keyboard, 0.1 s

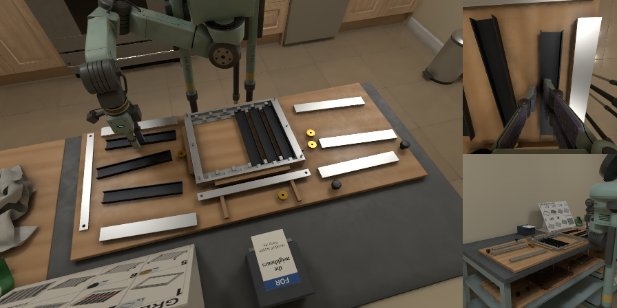R -296 634 465, 0 100 0, -18 0 98, 12. Base. Camera 1556, -1 84 55, 100 1 0

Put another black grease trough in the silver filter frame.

-
